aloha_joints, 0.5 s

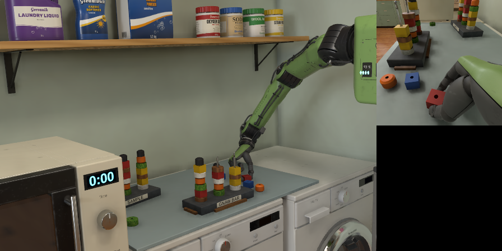R joints -56 67 63 51 92, 179 -519 30, 6 54 -84, 99 -11 0, 13, tips 15 25 124, 16 64 125, 7 44 66, -10 41 58. Torso joints 823. Base. Camera 1114 745 508, -47 -86 -17, -87 49 -5
[-0.969, 1.168, 1.094, 0.887, 1.601, 0.14, 0.015, 0.025, 0.124, 0.016, 0.064, 0.125, 0.007, 0.044, 0.066, -0.010, 0.041, 0.058, 0.823, 0.000, 0.000, 0.000]

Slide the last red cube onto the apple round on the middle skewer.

[-1.032, 1.348, 1.125, 1.017, 1.579, 0.00, 0.016, 0.044, 0.119, 0.018, 0.046, 0.119, 0.007, 0.045, 0.062, -0.010, 0.042, 0.056, 0.823, 0.000, 0.000, 0.000]
